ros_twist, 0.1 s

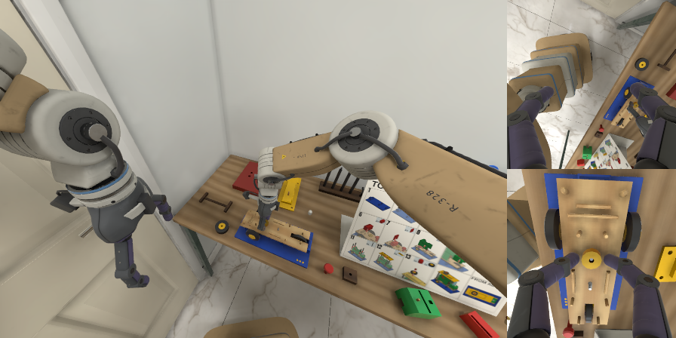R 445 -99 832, 0 0 -100, 86 -52 0, 31, tips 0 -24 146, 0 24 147. L 270 150 1095, 1 0 -100, 100 -8 1, 100, tips 0 59 146, 0 -58 146. Base. Head -7 41. Camera 104 -10 1403, 75 -9 -66, -12 -99 0

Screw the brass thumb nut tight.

right_twist: {linear: {x: 0.000, y: 0.000, z: 0.000}, angular: {x: 0.00, y: 0.00, z: 0.00}}
right_gripper: {position: 0.020}
right_thumb: {thumb_x: 0.000, thumb_y: 0.000, thumb_z: 0.000}
right_index: {index_x: 0.000, index_y: 0.000, index_z: 0.000}
left_twist: {linear: {x: 0.000, y: 0.000, z: 0.000}, angular: {x: 0.00, y: 0.00, z: 0.00}}
left_gripper: {position: 0.100}
left_thumb: {thumb_x: 0.000, thumb_y: 0.000, thumb_z: 0.000}
left_index: {index_x: 0.000, index_y: 0.000, index_z: 0.000}
cmd_vel: {linear: {x: 0.000, y: 0.000}, angular: {z: 0.00}}
head: {pan: 0.00, tilt: 0.00}
